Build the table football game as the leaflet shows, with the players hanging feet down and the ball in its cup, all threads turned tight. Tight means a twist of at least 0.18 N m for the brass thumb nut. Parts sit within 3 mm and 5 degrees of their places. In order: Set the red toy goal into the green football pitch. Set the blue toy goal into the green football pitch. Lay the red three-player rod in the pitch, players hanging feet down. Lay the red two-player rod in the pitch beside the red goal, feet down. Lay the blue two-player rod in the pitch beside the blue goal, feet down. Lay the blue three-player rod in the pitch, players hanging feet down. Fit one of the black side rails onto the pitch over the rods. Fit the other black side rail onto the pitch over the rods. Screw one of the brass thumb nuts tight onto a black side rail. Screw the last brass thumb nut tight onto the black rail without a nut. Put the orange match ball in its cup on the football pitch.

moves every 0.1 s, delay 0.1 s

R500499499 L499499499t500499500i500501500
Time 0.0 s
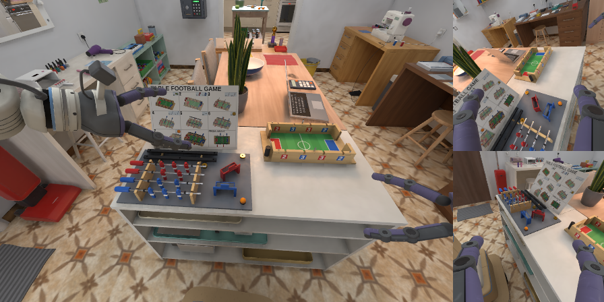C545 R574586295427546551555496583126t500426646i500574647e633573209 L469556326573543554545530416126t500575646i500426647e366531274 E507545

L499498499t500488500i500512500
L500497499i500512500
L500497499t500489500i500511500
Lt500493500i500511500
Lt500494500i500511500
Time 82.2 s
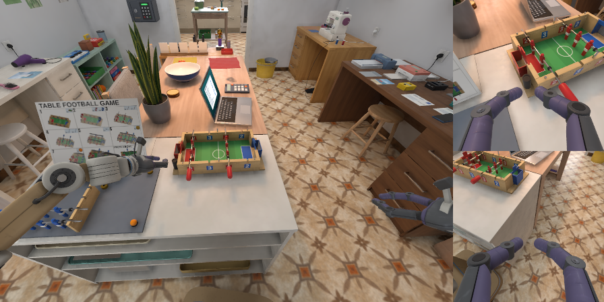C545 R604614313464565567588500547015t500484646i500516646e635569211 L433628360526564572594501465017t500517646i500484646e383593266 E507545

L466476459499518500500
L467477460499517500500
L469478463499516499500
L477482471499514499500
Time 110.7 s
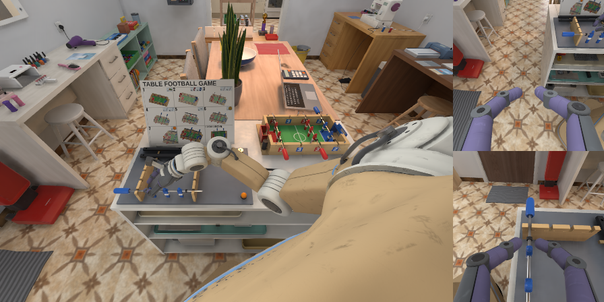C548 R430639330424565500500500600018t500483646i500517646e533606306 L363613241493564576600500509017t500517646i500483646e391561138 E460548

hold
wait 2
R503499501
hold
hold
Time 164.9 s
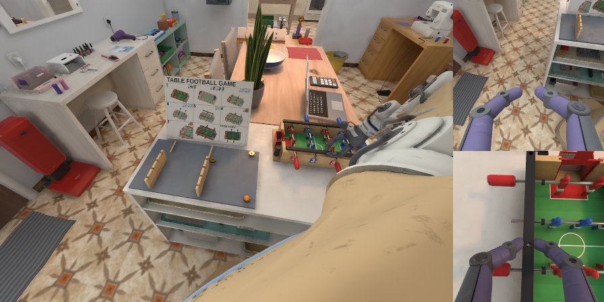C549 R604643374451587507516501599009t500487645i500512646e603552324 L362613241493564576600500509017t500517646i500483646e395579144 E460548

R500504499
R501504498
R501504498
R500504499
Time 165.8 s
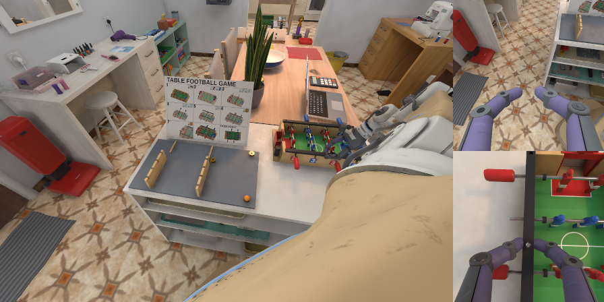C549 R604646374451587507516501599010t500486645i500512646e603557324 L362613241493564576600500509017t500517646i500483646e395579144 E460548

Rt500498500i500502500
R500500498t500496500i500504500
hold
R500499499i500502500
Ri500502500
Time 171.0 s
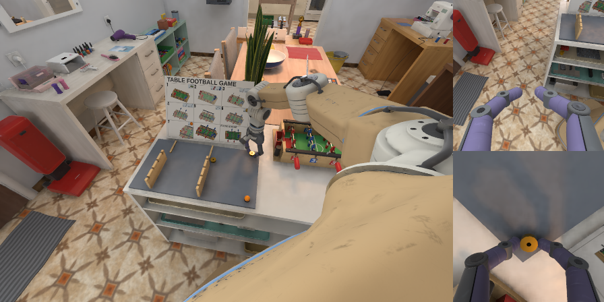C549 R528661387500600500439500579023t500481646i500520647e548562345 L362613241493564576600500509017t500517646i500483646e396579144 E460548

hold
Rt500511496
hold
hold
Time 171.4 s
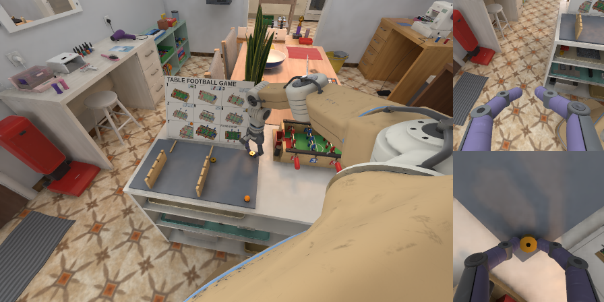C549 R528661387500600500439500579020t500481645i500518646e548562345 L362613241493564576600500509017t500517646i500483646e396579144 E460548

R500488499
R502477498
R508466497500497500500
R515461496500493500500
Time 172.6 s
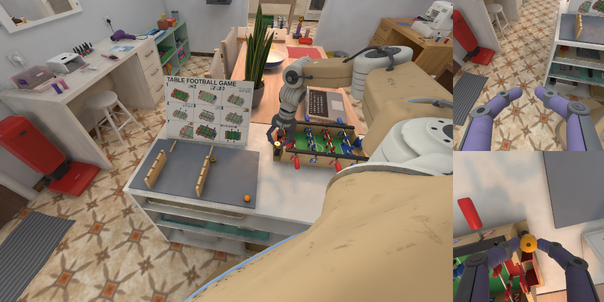C549 R554640382499600500409500541020t500481645i500518646e579546342 L362613241493564576600500509017t500517646i500483646e396579144 E460548

R536491492500481499500
R535491492500482499500
R535491493500482500500
R536491493500481500500
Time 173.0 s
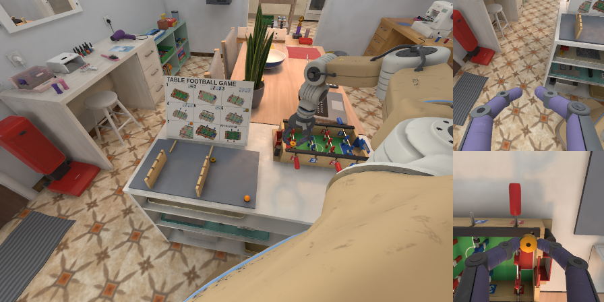C549 R569636380500600500401500515020t500481645i500518646e589544337 L362613241493564576600500509017t500517646i500483646e395579144 E460548

R536491493500481500500
R536491492500481500500
R536491492500480500500
R535491492500481500500
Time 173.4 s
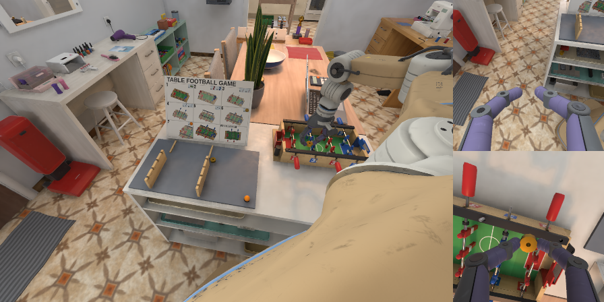C549 R584633377499600500401499487020t500481645i500518646e598544331 L362613241493564576600500509017t500517646i500483646e395579144 E460548

R535492492500481499500
R534494493500481499500
R530500493500484499500
R524507494500488500500
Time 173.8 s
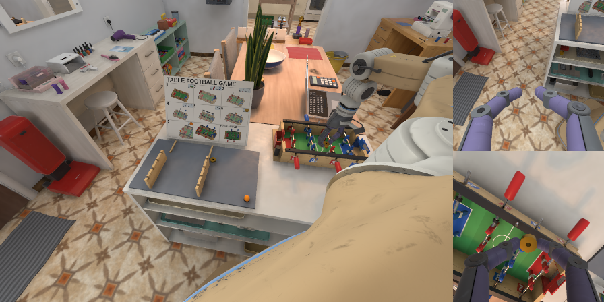C549 R599631374500600499408499460020t500481645i500518646e603543326 L362613241493564576600500509017t500517646i500483646e395579144 E460548

R514514496500493500500
R504517499501494500500
R500511500501479500500
R500503499501462500500
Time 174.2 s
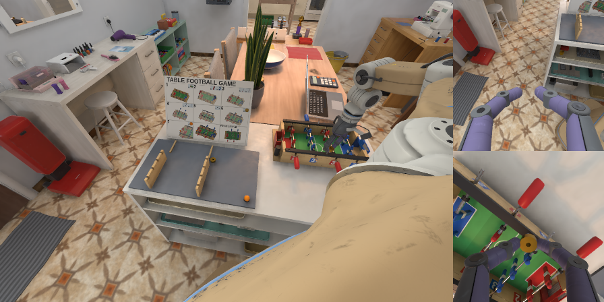C549 R603637373500600499415499448020t500481645i500518646e603544325 L362613241493564576600500509017t500517646i500483646e395579144 E460548

R500499499500454500500
R500498499500453500500
R500498499500451500500
R499498499501452500500
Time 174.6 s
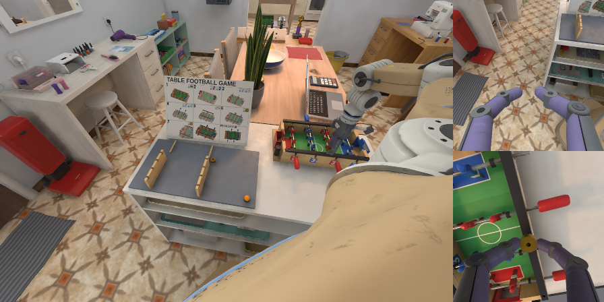C549 R604638374500600499465499406020t500481645i500518646e603544326 L362613241493564576600500509017t500517646i500483646e395579144 E460548

R500498498501451500500
R500498498501452500500
R500498499500452500500
R500498499500452500500
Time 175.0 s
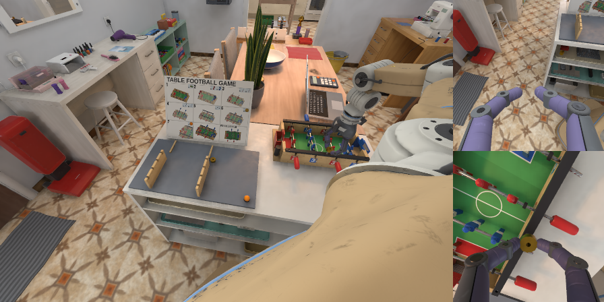C549 R603638373500600500536500407020t500481645i500518646e604544325 L362613241493564576600500509017t500517646i500483646e395579144 E460548

R500498499500452500500
R500498499500454500500
R500498499500470500500
hold
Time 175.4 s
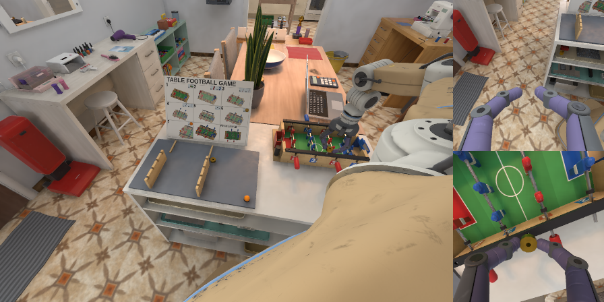C549 R603638373500600500585500448020t500481645i500518646e603544325 L362613241493564576600500509017t500517646i500483646e395579144 E460548

hold
hold
R501501499
R501503499
R500504499
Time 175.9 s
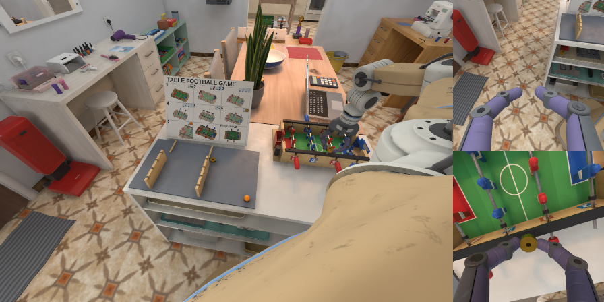C549 R604638374500600500587500451020t500481645i500518646e603544326 L362613241493564576600500509017t500517646i500483646e395579144 E460548

R500504499
R500503499
hold
R500498499
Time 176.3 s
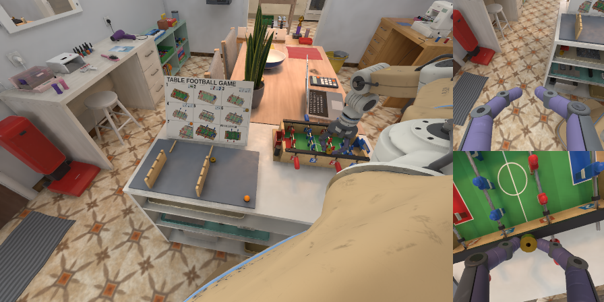C549 R604640374500600500587500451020t500481645i500518646e602545326 L362613241493564576600500509017t500517646i500483646e395579144 E460548

hold
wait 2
R500499499
R500500499
R500501499
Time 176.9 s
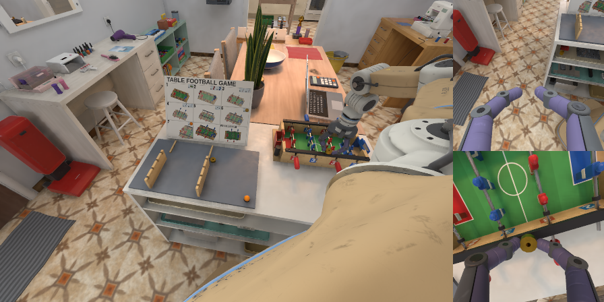C549 R604641374500600500587500451020t500481645i500518646e602545326 L362613241493564576600500509017t500517646i500483646e395579144 E460548

R500501499501503500500
R500500499501522500500
R500499499500543500500
R500499499500553500500
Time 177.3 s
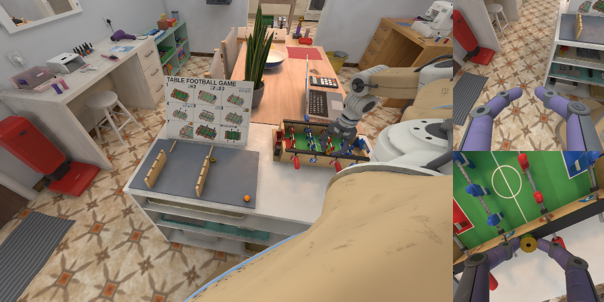C549 R604641374500600500575500434020t500482645i500518646e603545326 L362613241493564576600500509017t500517646i500483646e395579144 E460548

R500499499500556500500
R500499499500556500500
R500499499500555500500
R500499499500556500500
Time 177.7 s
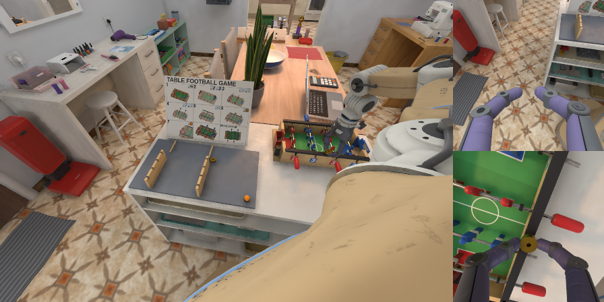C549 R604641374500600500504500400020t500482645i500518646e602545327 L362613241493564576600500509017t500517646i500483646e395579144 E460548

R500499499500557500500
R500499499500557500500
R500499499500556500500
R500499499500556500500
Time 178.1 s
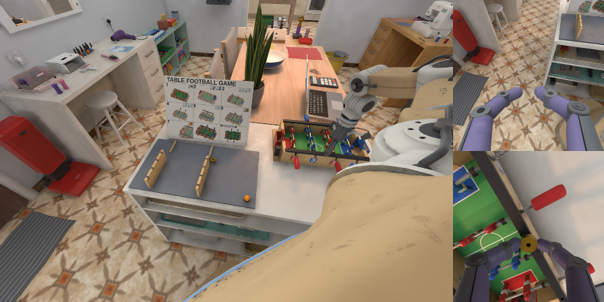C549 R604641374500600500430500428020t500482645i500518646e602545327 L362613241493564576600500509017t500517646i500483646e395579144 E460548

R500499499500556500500
R500499499500556500500
R500499499500555500500
R500499499500556500500
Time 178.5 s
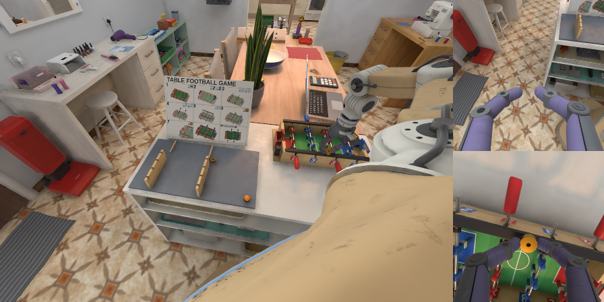C549 R604641374500600500400500502020t500482645i500518646e602545327 L362613241493564576600500509017t500517646i500483646e395579144 E460548

R500499499500556500500
R500499499500556500500
R500499499500556500500
R500499499501555500500
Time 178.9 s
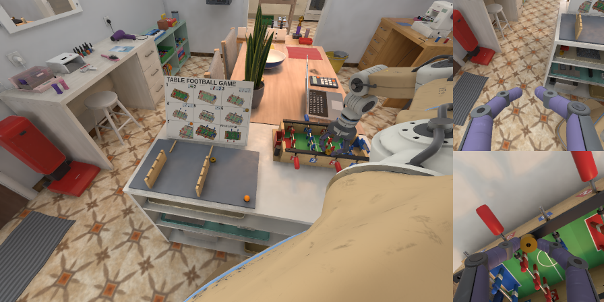C549 R604641374500600499433500575020t500482645i500518646e602545327 L362613241493564576600500509017t500517646i500483646e395579144 E460548

R500499499501556500500
R500499499500556500500
R500499499500557500500
R500499499500556500500
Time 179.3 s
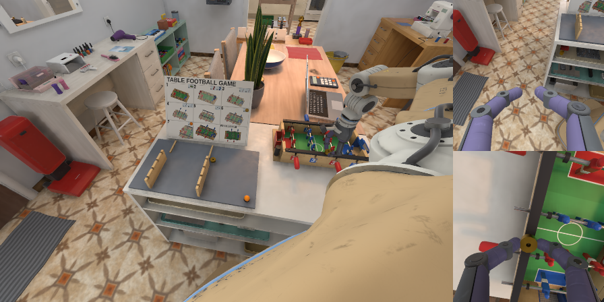C549 R604641374500600500508500600020t500482645i500518646e602545327 L362613241493564576600500509017t500517646i500483646e395579144 E460548

R500499499500555500500
R500499499501556500500
R500499499501553500500
R500499499500533500500
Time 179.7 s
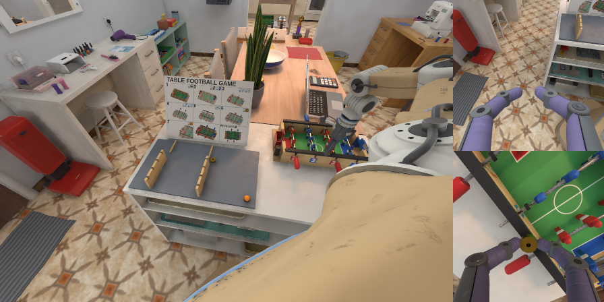C549 R604641374500600500578500563020t500482645i500518646e602545326 L362613241493564576600500509017t500517646i500483646e395579144 E460548

R500499499500512500500
hold
hold
R500499499500499500500t500508497i500490497
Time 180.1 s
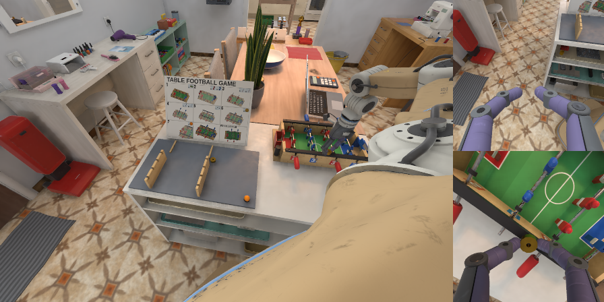C549 R604642374500600500589500546020t500482645i500518646e602545326 L362613241493564576600500509017t500517646i500483646e395579144 E460548

R500499499500494500500t500503499i500496499
R500499499500475500500t500499500i500501500
R501499499500456500500t500497500i500503500
R501499499500446500500t500496500i500503500
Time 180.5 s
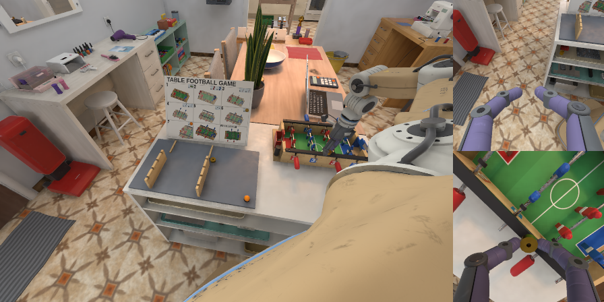C549 R604642374500600500575500566022t500481645i500519646e602545326 L362613241493564576600500509017t500517646i500483646e395579144 E460548

R500498499500444500500
R500498499500445500500
R500498499500444500500t500499500i500501500
R500499499500443500500i500502500
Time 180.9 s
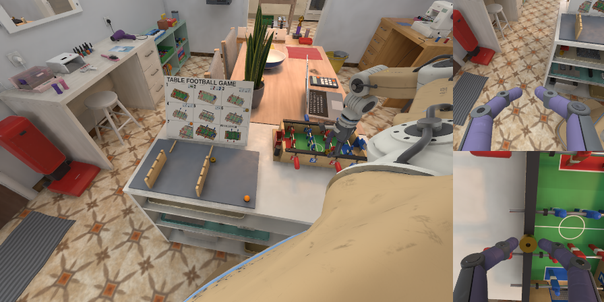C549 R604642374500600500503500600028t500477645i500522646e602545326 L362613241493564576600500509017t500517646i500483646e395579144 E460548

R500499499500445500500t500499500
R500498499500444500500
R500498499500444500500t500499501
R500499498500444500500
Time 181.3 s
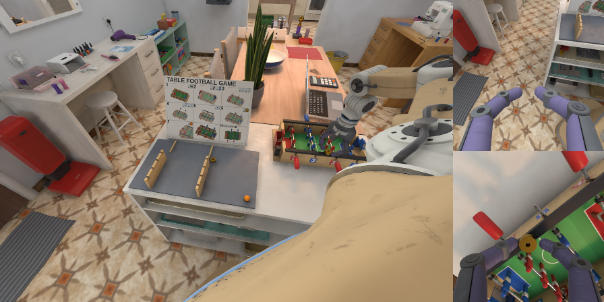C549 R604642374500600500429500571031t500476645i500523646e602545327 L362613241493564576600500509017t500517646i500483646e395579144 E460548

R500499499500445500500
R500498499500445500500
R500498499500444500500
R500499499500443500500
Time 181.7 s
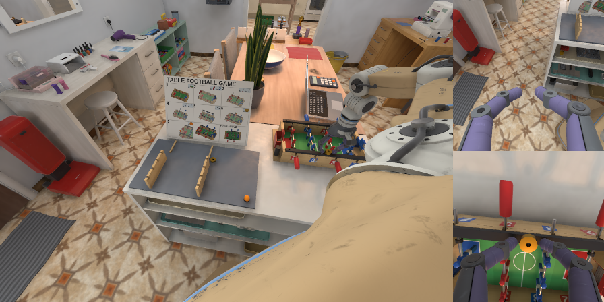C549 R604642374500600500400500498031t500476646i500524646e602545327 L362613241493564576600500509017t500517646i500483646e395579144 E460548

R500499499500444500500
R500498499500445500500
R500498498500445500500
R500499498500444500500
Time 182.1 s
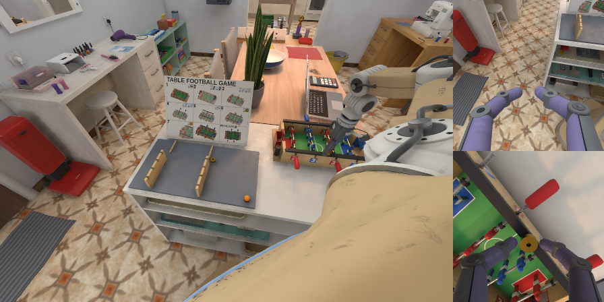C549 R604642374500600499433500426031t500476646i500524646e602545327 L362613241493564576600500509017t500517646i500483646e395579144 E460548

R500499499500444500500
R500498499500444500500
R500498499500444500500
R500498499501445500500
